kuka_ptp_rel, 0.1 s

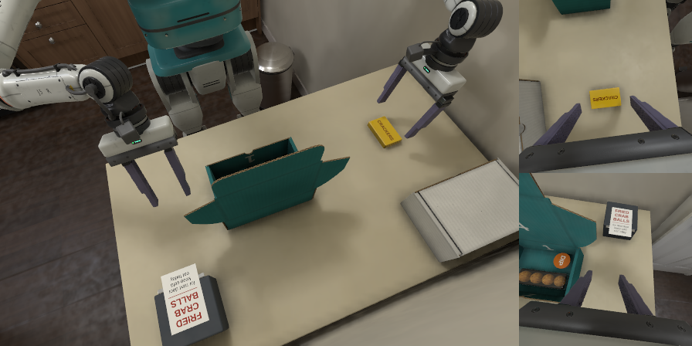R joints 60 43 -67 114 46 -87 63, 522 -178 926, 46 0 -89, 1 -100 0, 63. L joints 73 65 -82 76 95 -78 -77, 491 427 879, 1 -18 -98, -100 -5 0, 116. Torso joints 403. Camera 806 -37 1471, -43 10 -90, 33 94 -5

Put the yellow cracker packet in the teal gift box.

R: PTP_REL {A1 0.00, A2 -0.04, A3 -0.01, A4 -0.06, A5 0.00, A6 0.01, A7 -0.03}
L: PTP_REL {A1 -1.56, A2 -0.88, A3 -0.16, A4 -0.99, A5 -0.27, A6 1.58, A7 -0.84}
